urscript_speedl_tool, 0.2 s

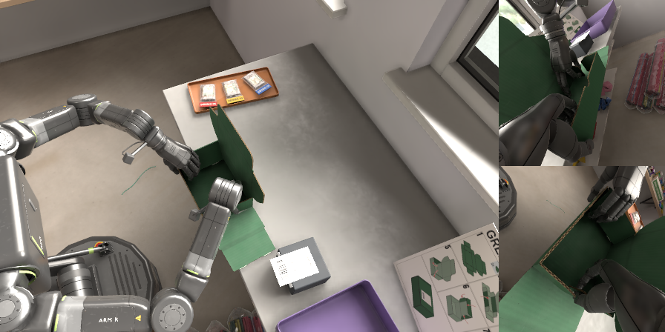R -25 1026 431, 39 90 -18, -37 34 87, 40, tips 20 44 124, 22 57 122, 0 141 112, -16 133 108, -28 100 105. L -202 1026 555, 10 99 -4, -91 11 40, 37, tips 15 -21 124, 21 -73 126, 4 -73 125, -13 -74 121, -27 -76 109. Base. Camera 1817, 1 87 50, 100 -1 0

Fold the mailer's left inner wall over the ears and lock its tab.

speedl(in_tool([0.000, 0.000, 0.000, 0.00, 0.00, 0.00]), a=5) # right
rq_move(190) # right
set_thumb([0.000, 0.000, 0.000]) # right
set_index([0.000, 0.000, 0.000]) # right
set_middle([0.000, 0.000, 0.000]) # right
set_ring([0.000, 0.000, 0.000]) # right
set_little([0.000, 0.000, 0.000]) # right
speedl(in_tool([-0.004, -0.006, 0.002, 0.00, 0.00, 0.00]), a=5) # left
rq_move(156) # left
set_thumb([0.000, 0.000, 0.000]) # left
set_index([0.000, 0.000, 0.000]) # left
set_middle([0.000, 0.000, 0.000]) # left
set_ring([0.000, 0.000, 0.000]) # left
set_little([0.000, 0.000, 0.000]) # left
set_base([0.000, 0.000, 0.00])
